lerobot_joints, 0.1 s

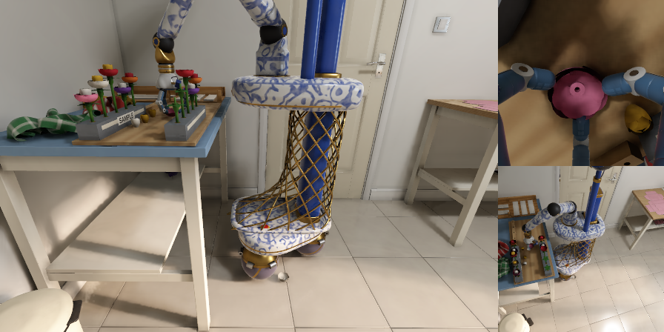R joints -51 53 -42 111 57 40 -37, 470 132 829, 0 0 -100, 99 17 0, 48, tips 0 -35 137, 26 15 132, -26 15 132. Torso joints 573. Base. Camera 167 1120 1015, -1 -92 -39, -100 1 1
{"j1.pos": -51.1, "j2.pos": 52.6, "j3.pos": -42.1, "j4.pos": 111.2, "j5.pos": 56.6, "j6.pos": 39.6, "j7.pos": -36.7, "grip.pos": 34, "thumb_x.pos": 0.0, "thumb_y.pos": -35.3, "thumb_z.pos": 137.0, "index_x.pos": 25.7, "index_y.pos": 15.1, "index_z.pos": 132.3, "middle_x.pos": -26.5, "middle_y.pos": 15.3, "middle_z.pos": 132.3, "t1.pos": 572.8, "forward.pos": 0.0, "left.pos": 0.0, "turn_left.pos": 0.0}

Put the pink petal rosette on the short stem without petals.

{"j1.pos": -52.7, "j2.pos": 51.3, "j3.pos": -44.3, "j4.pos": 111.5, "j5.pos": 55.5, "j6.pos": 41.4, "j7.pos": -35.9, "grip.pos": 22, "thumb_x.pos": 0.0, "thumb_y.pos": -29.3, "thumb_z.pos": 133.0, "index_x.pos": 19.7, "index_y.pos": 11.0, "index_z.pos": 130.3, "middle_x.pos": -21.5, "middle_y.pos": 12.3, "middle_z.pos": 130.3, "t1.pos": 572.9, "forward.pos": 0.0, "left.pos": 0.0, "turn_left.pos": 0.0}
